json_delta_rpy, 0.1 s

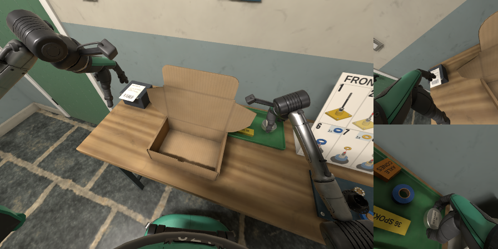R 516 -301 47, -9 -13 -99, 91 -41 -3, 48, tips 16 15 124, 24 79 125, 6 78 125, -9 40 60, -21 39 54. L 482 262 218, 0 0 -100, -100 0 0, 96, tips 15 12 123, 23 -106 124, 6 -106 125, -10 -40 67, -22 -39 60. Base. Head 5 45. Camera 135 6 507, 61 6 -79, 8 -100 -1

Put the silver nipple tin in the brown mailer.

{"right": {"position": {"x": -9.4, "y": 2.2, "z": 11.6}, "rotation": {"roll": 1.5, "pitch": 1.6, "yaw": 1.1}, "grip": 0.35}}
